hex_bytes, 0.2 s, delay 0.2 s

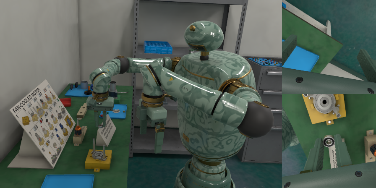R -156 510 1019, 0 100 1, -100 0 -1, 21. L 48 402 712, 0 100 0, 35 0 -94, 110. Base. Camera 672, 2 33 94, 100 -5 0

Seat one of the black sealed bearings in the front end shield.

8857F69AB800800800E4C800800800800800800000800800800
